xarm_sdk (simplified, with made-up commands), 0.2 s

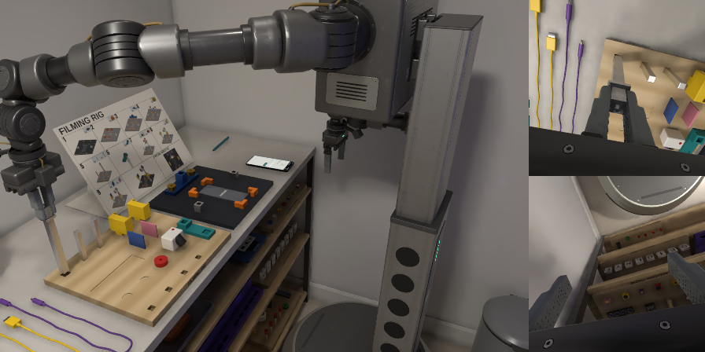R 226 -221 26, 0 0 -100, 0 100 0, 110. L 565 622 199, 0 1 -100, 11 -99 -1, 15. Base. Camera -258 1043 703, 46 -75 -48, -86 -51 -2
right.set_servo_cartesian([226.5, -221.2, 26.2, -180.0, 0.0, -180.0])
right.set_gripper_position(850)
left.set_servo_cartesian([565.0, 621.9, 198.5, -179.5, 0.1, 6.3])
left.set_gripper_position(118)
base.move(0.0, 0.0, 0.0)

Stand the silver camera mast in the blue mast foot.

right.set_servo_cartesian([226.1, -221.7, 26.1, -180.0, 0.0, -180.0])
left.set_servo_cartesian([564.4, 620.0, 245.4, -179.4, 0.0, 6.3])
left.set_gripper_position(2)
base.move(0.1, 0.0, 0.0)
